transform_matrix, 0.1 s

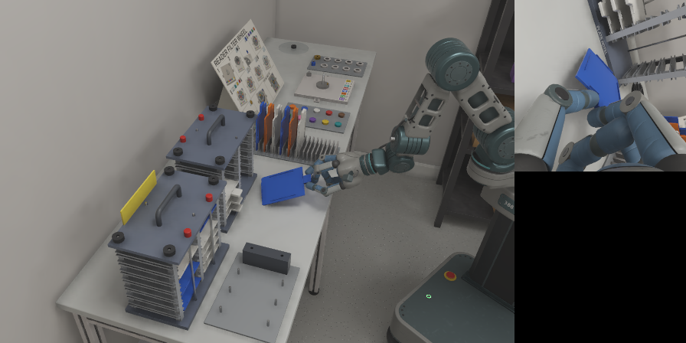R 500 -450 78, 52 -71 -48, -63 -69 36, 22, tips 0 -16 158, -8 0 142, 0 26 158, 23 0 99. Base. Camera 1333 257 951, -52 -59 -62, -75 66 1
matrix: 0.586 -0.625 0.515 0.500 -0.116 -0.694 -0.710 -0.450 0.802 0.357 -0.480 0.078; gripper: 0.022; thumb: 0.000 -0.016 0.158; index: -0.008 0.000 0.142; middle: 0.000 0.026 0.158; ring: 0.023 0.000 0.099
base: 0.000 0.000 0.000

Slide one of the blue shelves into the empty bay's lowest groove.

matrix: 0.372 -0.776 0.510 0.513 -0.217 -0.606 -0.765 -0.440 0.903 0.174 -0.393 0.053; gripper: 0.008; thumb: 0.000 -0.001 0.150; index: 0.005 0.000 0.151; middle: 0.000 0.002 0.145; ring: 0.023 0.000 0.098
